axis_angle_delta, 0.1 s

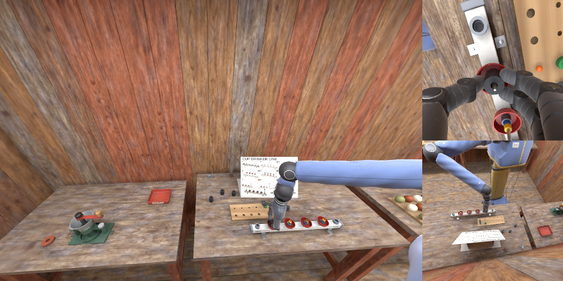R 512 -473 97, 0 -3 -100, 87 -49 1, 19, tips 0 -22 177, 15 19 178, -15 20 178. Base. Camera 143 -30 888, 85 -20 -50, -23 -97 0

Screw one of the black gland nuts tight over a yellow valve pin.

position: 0.1 -0.1 0.1; rotation: 0.03 0.02 1.00 2.2; gripper: 0.5; thumb: 0.0 0.3 -0.1; index: 0.0 -0.3 0.0; middle: 0.0 -0.3 -0.1
base: 0.0 0.0 0.0
